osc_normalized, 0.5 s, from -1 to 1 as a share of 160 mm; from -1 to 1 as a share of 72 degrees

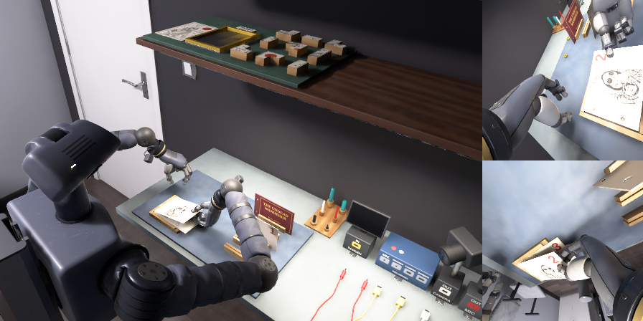R 475 115 75, -32 89 -33, 5 -33 -94, 0, tips 14 43 123, 23 54 125, 6 54 125, -10 43 56, -22 42 51. L 526 273 102, 0 0 -100, -77 64 0, 32, tips 15 -23 125, 24 -70 125, 6 -70 125, -10 -40 67, -21 -39 59. Base. Camera -145 -678 1002, 60 56 -57, 69 -72 3

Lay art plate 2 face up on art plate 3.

[0.002, -0.034, -0.055, -0.179, -0.013, 0.000, 0.92, -0.002, -0.120, 0.037, 0.011, 0.079, 0.023, 0.008, 0.083, 0.028, 0.000, 0.000, 0.000, 0.000, 0.000, 0.000, 0.000, 0.000, 0.000, 0.000, 0.000, 0.000, 0.33, 0.000, 0.000, 0.000, 0.000, 0.000, 0.000, 0.000, 0.000, 0.000, 0.000, 0.000, 0.000, 0.000, 0.000, 0.000, 0.000, 0.000, 0.000]
